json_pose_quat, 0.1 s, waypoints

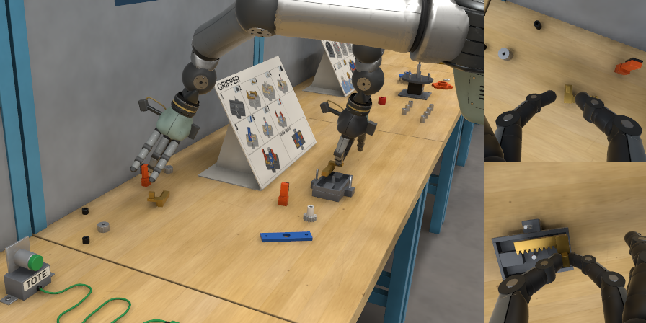R 446 -46 79, 25 -8 -96, 17 -98 12, 1, tips 0 -10 144, 23 77 145, 0 9 146, -23 89 140. L 707 368 109, 33 29 -90, 51 -85 -8, 22, tips 0 21 145, 23 -103 129, 0 -19 147, -23 -103 129. Base. Camera -224 1203 619, 58 -72 -37, -77 -64 4
{"right": {"position": [0.446, -0.046, 0.079], "rotation": [0.050, 0.987, 0.091, 0.123], "gripper": 0.001, "thumb": [0.000, -0.010, 0.144], "index": [0.023, 0.077, 0.145], "middle": [0.000, 0.009, 0.146], "ring": [-0.023, 0.089, 0.140]}, "left": {"position": [0.707, 0.368, 0.109], "rotation": [0.099, -0.941, -0.251, -0.202], "gripper": 0.022, "thumb": [0.000, 0.021, 0.145], "index": [0.023, -0.103, 0.129], "middle": [0.000, -0.019, 0.147], "ring": [-0.023, -0.103, 0.129]}, "base": [0.000, 0.000, 0.000]}

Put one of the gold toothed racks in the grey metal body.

{"right": {"position": [0.446, -0.045, 0.079], "rotation": [0.050, 0.987, 0.090, 0.123], "gripper": 0.000, "thumb": [0.000, 0.011, 0.132], "index": [0.023, 0.078, 0.145], "middle": [0.000, -0.024, 0.125], "ring": [-0.023, 0.090, 0.140]}, "left": {"rotation": [0.096, -0.940, -0.258, -0.202], "index": [0.023, -0.102, 0.130], "middle": [0.000, -0.019, 0.146]}}
